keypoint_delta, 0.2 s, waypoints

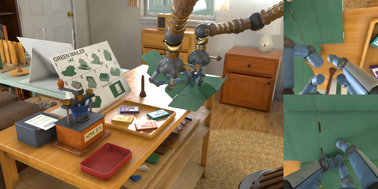R 326 506 1503, -2 100 -1, -95 -2 -31, 0, tips 0 26 160, 33 1 189, -1 34 190, -34 6 189. L 134 453 1225, -1 95 30, 19 29 -94, 15, tips 0 0 179, 34 0 132, 0 -34 132, -34 0 132. Base. Camera 537, 0 37 93, 100 0 0

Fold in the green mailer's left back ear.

R500512500504499501504500501t500501499i502502501m499496498r498498502 L505508490490493527496486525t500501501i500500501m500500500r500500500 B500500500
